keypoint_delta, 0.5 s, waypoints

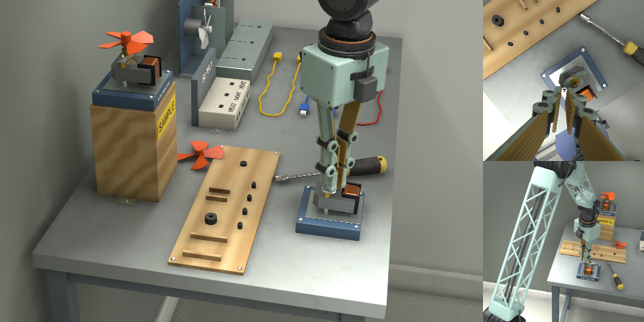R 176 730 1159, 0 100 0, 79 0 61, 9. Camera 841, 1 52 85, 100 -2 0

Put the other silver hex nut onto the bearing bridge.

R500508500504499503497499497
